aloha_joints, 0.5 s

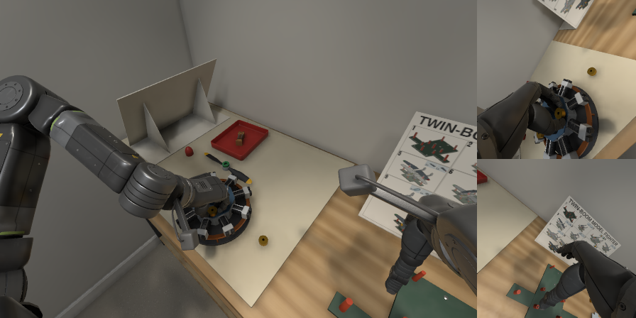R joints 113 49 -66 103 -103 99 -131, 528 -232 1074, 0 0 -100, 100 0 0, 96, tips 15 -12 123, 21 106 124, 4 106 125, -13 107 122, -28 104 102. L joints 139 36 -113 129 75 -75 77, 444 120 941, 6 23 -97, -97 23 0, 20, tips 14 -27 125, 24 -63 126, 6 -62 126, -9 -40 66, -21 -39 60. Torso joints 179. Base. Camera 282 -162 1398, 51 53 -68, 67 -74 -8
[2.420, 0.625, -1.981, 2.253, 1.302, -1.303, 1.337, 0.21, 0.014, -0.027, 0.125, 0.024, -0.063, 0.126, 0.006, -0.062, 0.126, -0.009, -0.040, 0.066, -0.021, -0.039, 0.060, 1.979, 0.862, -1.157, 1.790, -1.806, 1.720, -2.285, 1.00, 0.015, -0.012, 0.123, 0.021, 0.106, 0.124, 0.004, 0.106, 0.125, -0.013, 0.107, 0.122, -0.028, 0.104, 0.102, 0.179, 0.000, 0.000, 0.000]

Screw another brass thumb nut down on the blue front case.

[2.375, 0.852, -1.969, 2.238, 1.442, -0.942, 0.519, 0.03, 0.015, -0.037, 0.122, 0.023, -0.055, 0.124, 0.006, -0.057, 0.124, -0.009, -0.040, 0.064, -0.021, -0.039, 0.058, 1.978, 0.863, -1.157, 1.792, -1.806, 1.719, -2.284, 1.00, 0.015, -0.012, 0.123, 0.021, 0.106, 0.124, 0.004, 0.106, 0.125, -0.013, 0.107, 0.122, -0.028, 0.104, 0.102, 0.179, 0.000, 0.000, 0.000]
